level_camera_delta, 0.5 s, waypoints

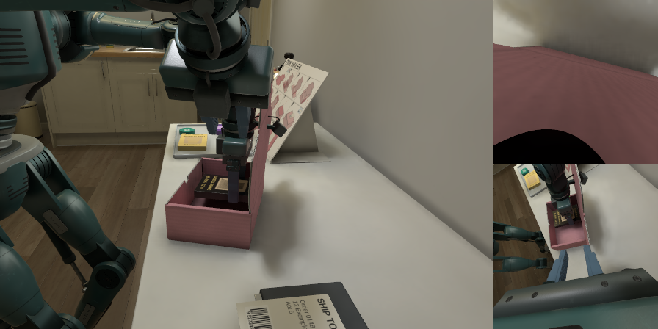R -21 123 426, 7 77 64, 99 3 -15, 30. L -9 330 662, 0 100 1, -14 1 -99, 88. Base. Camera 1179, 1 39 92, 100 -3 0

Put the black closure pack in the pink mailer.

R499500500 L500531500500501500511 B500500500
